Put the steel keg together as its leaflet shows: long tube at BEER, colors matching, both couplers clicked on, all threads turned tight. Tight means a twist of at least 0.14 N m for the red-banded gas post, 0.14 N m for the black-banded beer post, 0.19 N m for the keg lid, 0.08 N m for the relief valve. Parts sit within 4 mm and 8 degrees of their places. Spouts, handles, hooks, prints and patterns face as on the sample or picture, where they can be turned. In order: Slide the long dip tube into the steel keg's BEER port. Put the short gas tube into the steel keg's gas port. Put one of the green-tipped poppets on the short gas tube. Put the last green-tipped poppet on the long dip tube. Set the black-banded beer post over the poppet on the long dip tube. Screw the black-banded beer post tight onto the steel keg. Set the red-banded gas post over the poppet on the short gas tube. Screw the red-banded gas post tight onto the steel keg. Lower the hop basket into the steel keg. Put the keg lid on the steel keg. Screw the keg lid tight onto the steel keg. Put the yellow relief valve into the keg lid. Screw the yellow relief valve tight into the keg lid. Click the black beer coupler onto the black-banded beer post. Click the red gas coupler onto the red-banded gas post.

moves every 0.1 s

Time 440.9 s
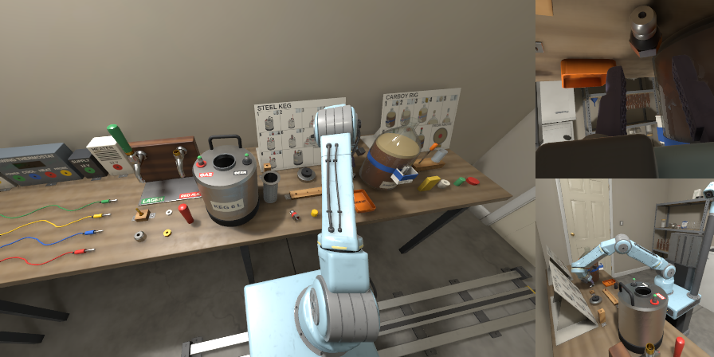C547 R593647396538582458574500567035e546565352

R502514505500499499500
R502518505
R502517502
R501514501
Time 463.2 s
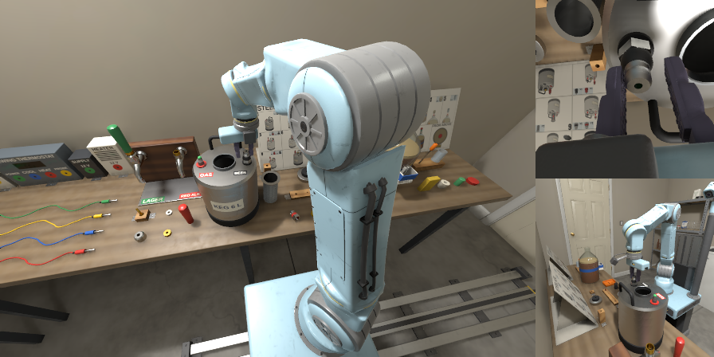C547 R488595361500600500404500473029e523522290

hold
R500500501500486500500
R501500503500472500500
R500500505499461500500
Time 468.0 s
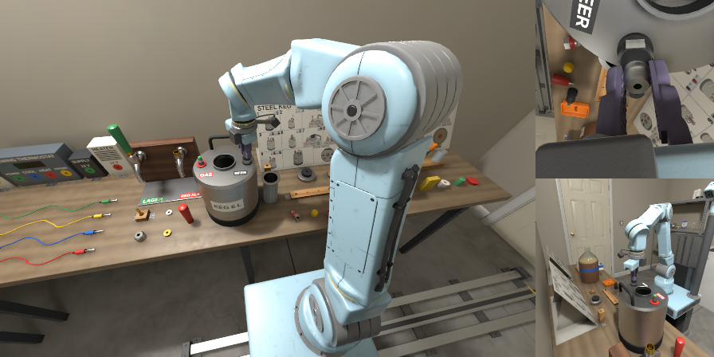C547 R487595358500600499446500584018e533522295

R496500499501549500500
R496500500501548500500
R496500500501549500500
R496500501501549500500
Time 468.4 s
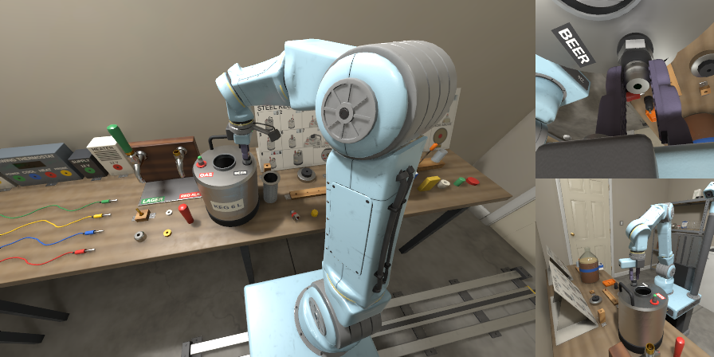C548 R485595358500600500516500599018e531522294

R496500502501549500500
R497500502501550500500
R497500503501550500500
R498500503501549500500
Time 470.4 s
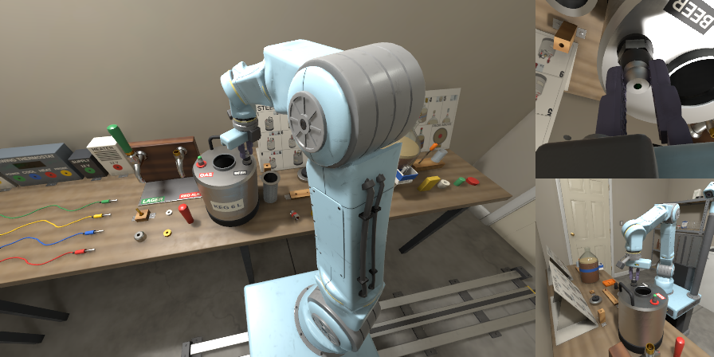C547 R487595362500600499424500436018e523523292

R501500497501544500500
R500500498501533500511
R500500499500520500500
R500500499500507500500
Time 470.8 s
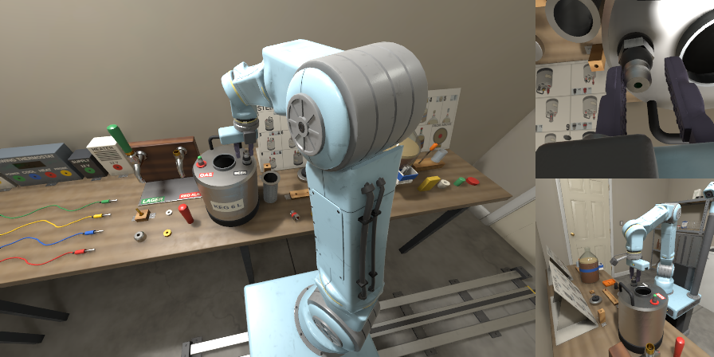C548 R488595361500600499404500473029e522522290

hold
hold
hold
R500500501500487500500
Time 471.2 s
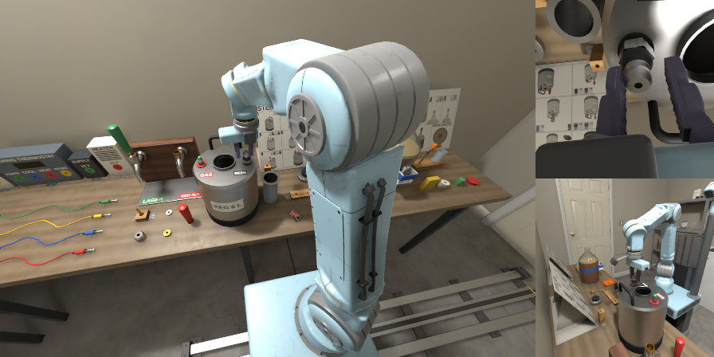C547 R488595361500600500404500470029e522522290

R501500503500474500500
R500500505500462500500
R499500505500453500500
R497500504500450500500
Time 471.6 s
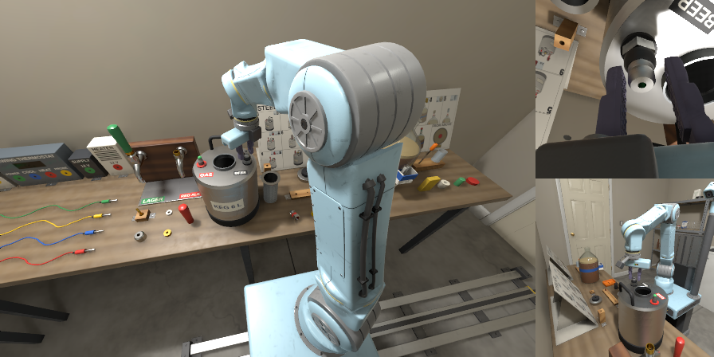C547 R488595363500600500439500421029e523523292

R495500504500449500500
R494501503500449500500
R495500501500450499500
R496500499500457499500
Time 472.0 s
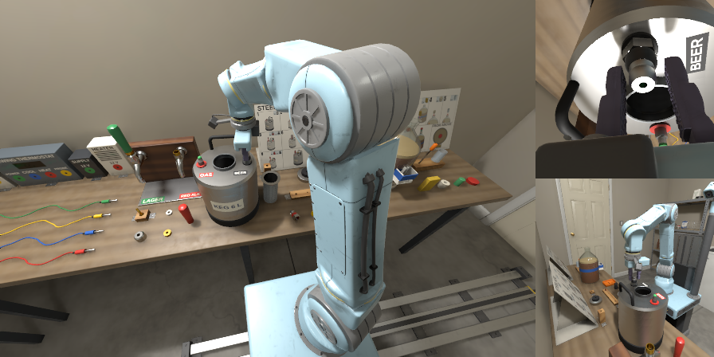C547 R485595364500600500510500400029e523523294

R497500496499467500471
R499500497499480500500
R500500498500492500500
R500500499
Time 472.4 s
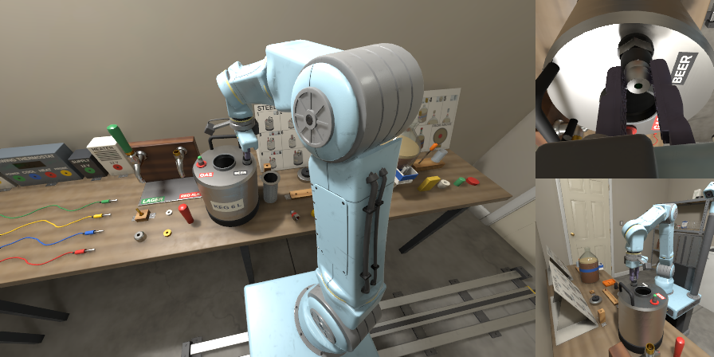C548 R485595363500600500534500406019e524523294

hold
hold
hold
hold
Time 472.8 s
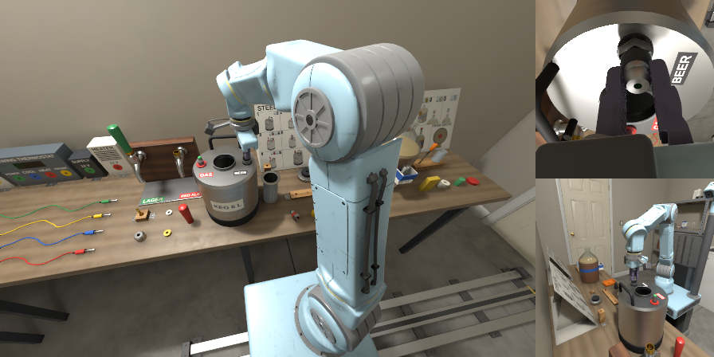C548 R485595363500600500534500406018e524523294

R501500500500510500500
R501500500500521500500
R502500500500531500500
R503500500500539500500
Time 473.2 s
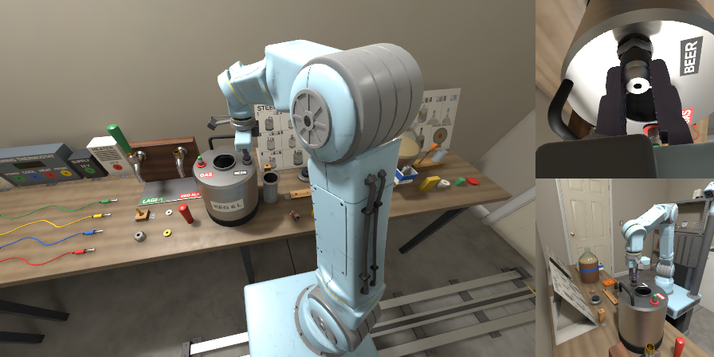C547 R486595363500600500499500400018e524523294

R503500499500542500500
R503500499500541500500
R502500499500535500500
R501500499500529500500
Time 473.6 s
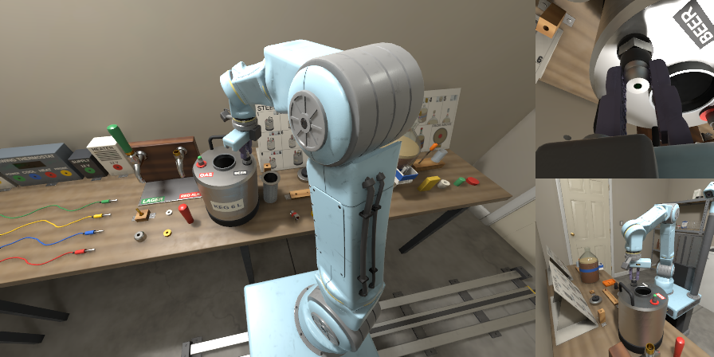C547 R487595362500600499445500417018e523523293

R501500499500521500500
R500500499500515500500
R500500499500508500500
hold
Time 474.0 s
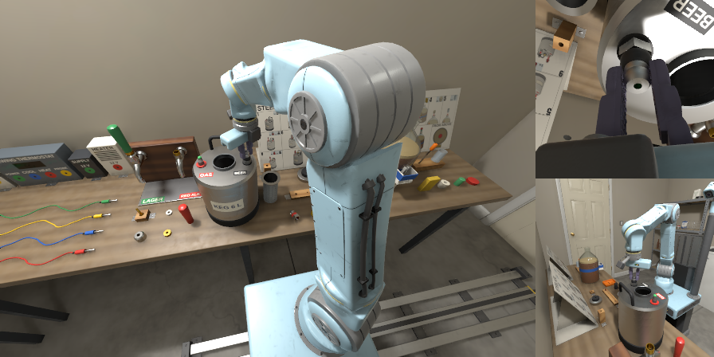C548 R487595362500600499431500428018e523523292

hold
R500500499500508500500
R500500499500514500500
R500500499500514500500
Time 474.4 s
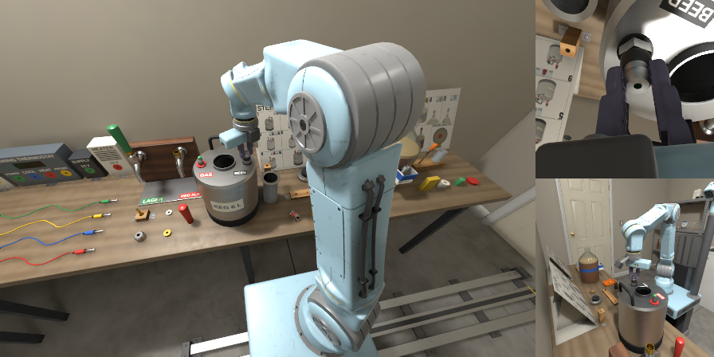C547 R487595362500600499422500437018e523523292

R500500499500511500500
R500500499500506500500
hold
hold
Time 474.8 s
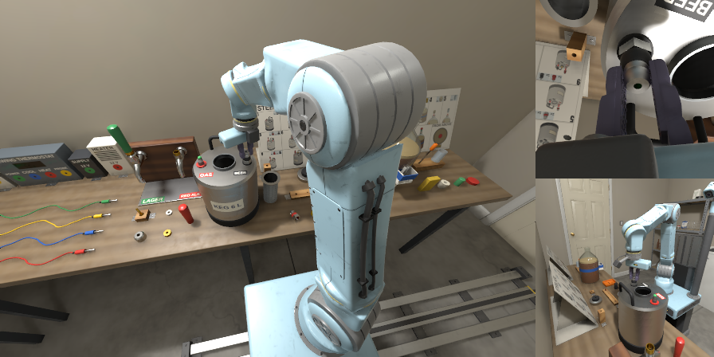C548 R488595362500600499418500443018e523523291

R500500500500501500510
R500500500500501500508
hold
hold
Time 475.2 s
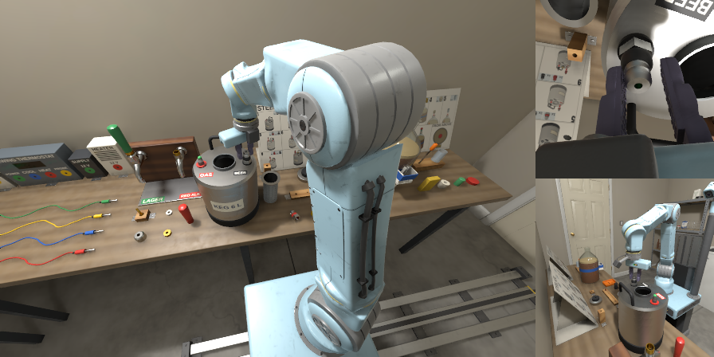C548 R488595362500600499418500443026e523523291

R500500500500500500504
hold
hold
R502499501
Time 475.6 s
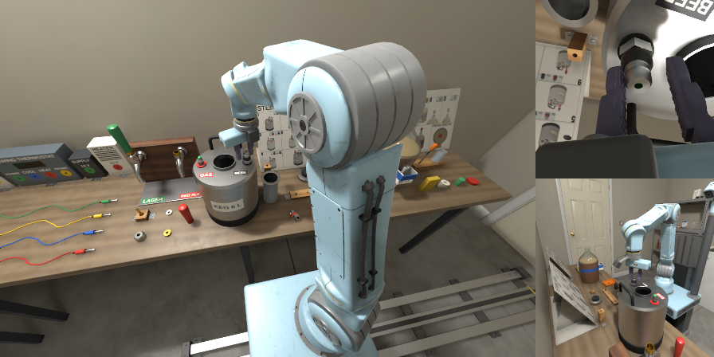C547 R488595362500600499418500443030e523523291

R502494502
R502487501
R504484504500499500500
R509485510500496500500
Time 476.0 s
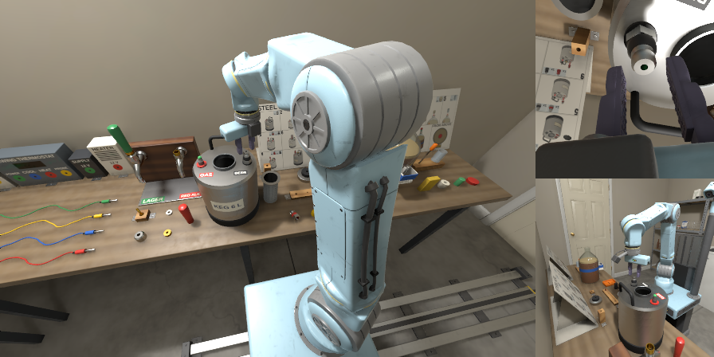C547 R489590363500600499418500442030e523522291

R515490518500487499500
R521495522501474499500
R524500523501463499500
R522502519501458499500
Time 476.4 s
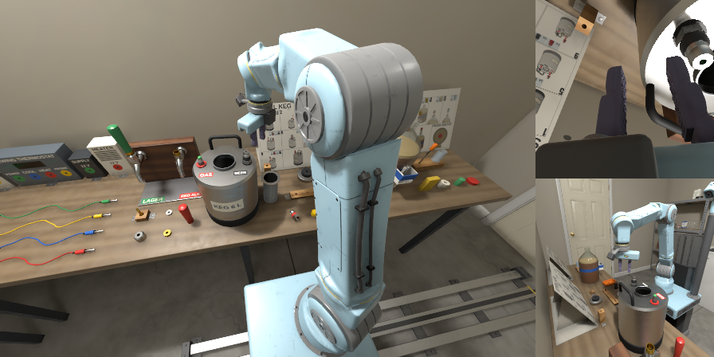C547 R498588372501600501450501413030e525523296

R519504515501455498500
R518505512501454498500
R517506510501454499500
R517508508501454500500
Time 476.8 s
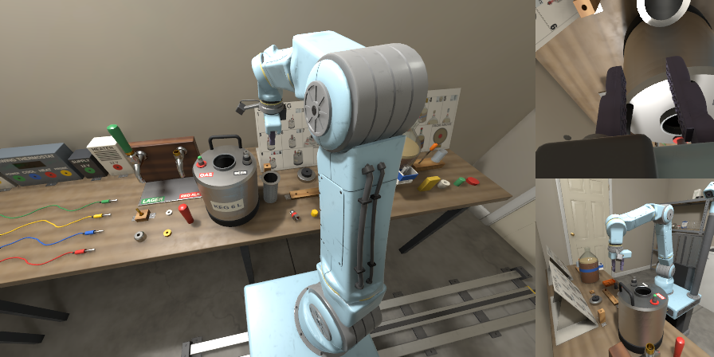C547 R506590378501600504517504401030e528524299

R517509506501454500500
R516510504501454500500
R515511502502454500500
R515512500502454500500
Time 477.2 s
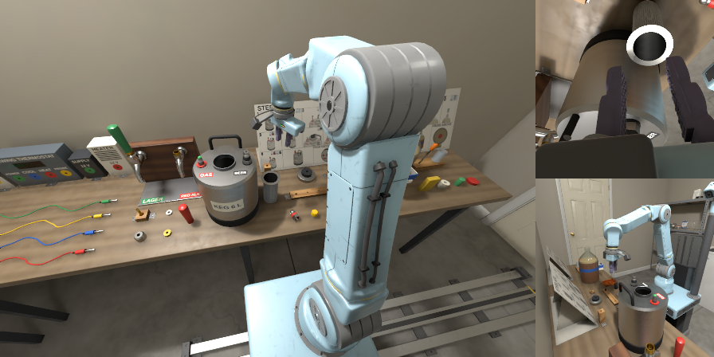C547 R513595379497600506576506435030e532523299

R514513497501454501503
R512514496501454501503
R511514494501455501500
R511515492501455501500
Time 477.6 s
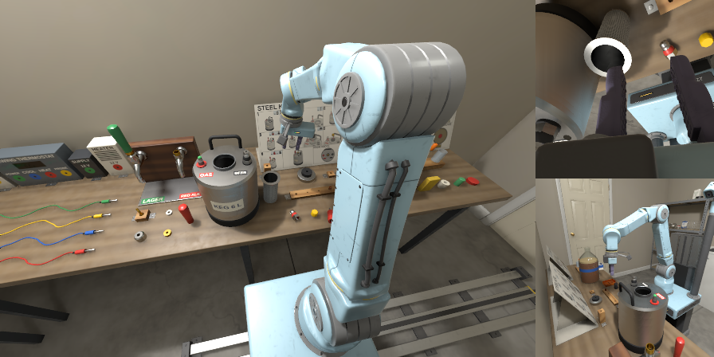C547 R519601377492600503600508499033e537523300

R510515491500454501500
R509514490500454501500
R508515489500454502500e512501503
R507515488500455502500
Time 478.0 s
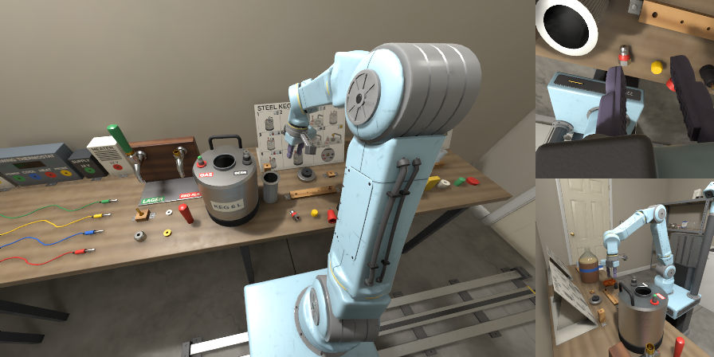C547 R522608373489599497577510563033e541523301

R507515488499455501500
R506515487499454501500
R506515488499455501500
R506515487499456501500
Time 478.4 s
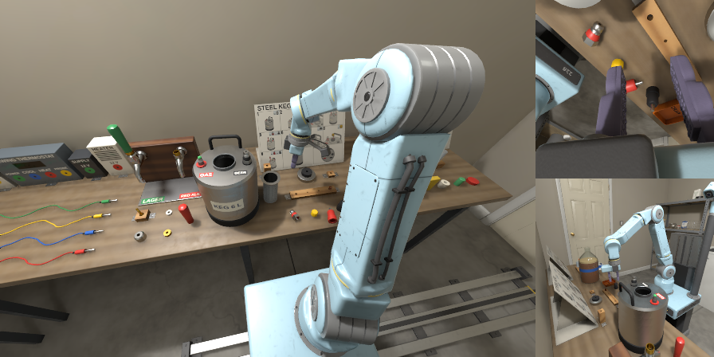C547 R525615367493599489520512597033e544524303

R505515487499456501500
R505515487498455500500
R505515488498455500500
R505515488498455500500
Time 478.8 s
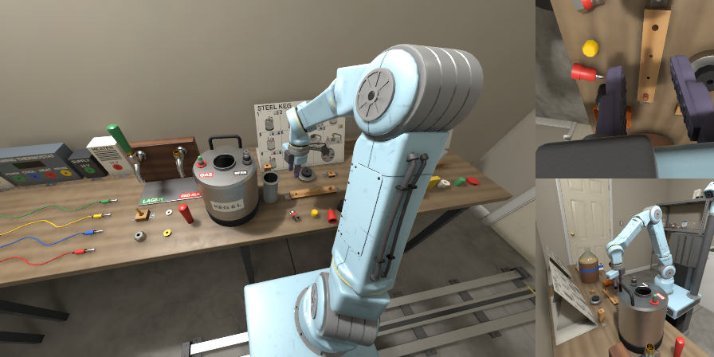C548 R527621361501599484454514588033e546525304

R505515488499455500500
R504515489499456500500
R503515489498456499500
R503516489499456499500
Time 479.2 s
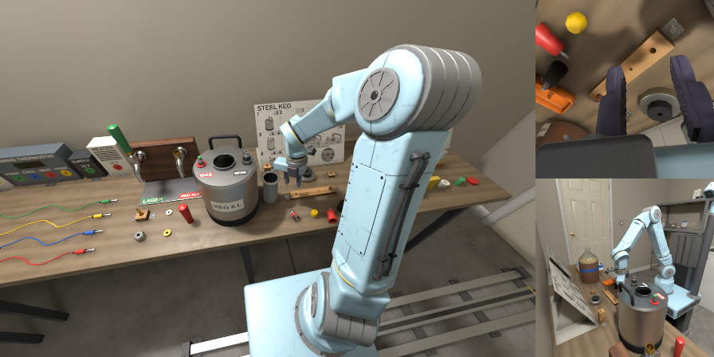C548 R529628356512598487409516539033e546525305

R503517489499456499500
R503519488499457499500
R501523488499460499500
R501528487500465499500
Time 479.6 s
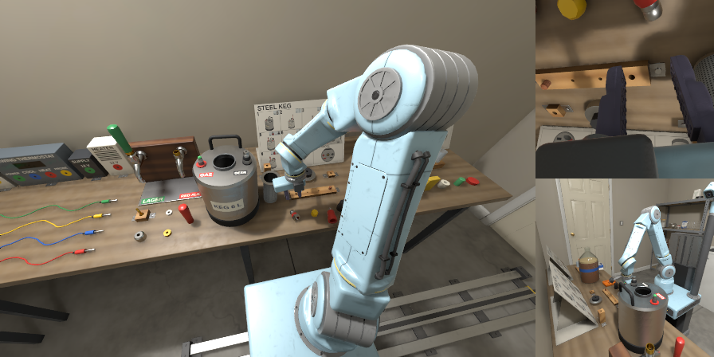C547 R530638351519598496404518478033e547526306

R500528489500474499500
R500522493500486500500
R500514497500495500500
hold
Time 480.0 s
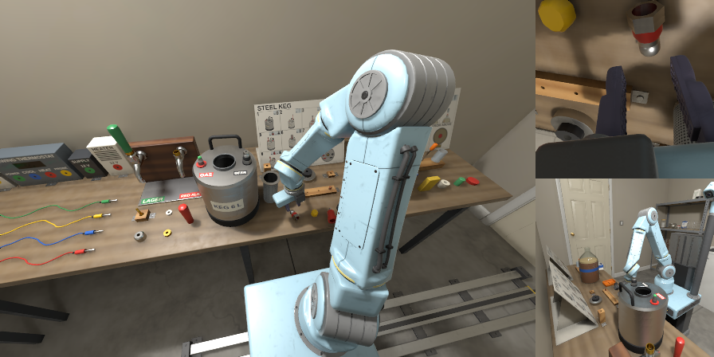C548 R530646348521598500411519459033e546528311

R500501500500500500500
hold
hold
R499508500500499500495
R498515500499498500500
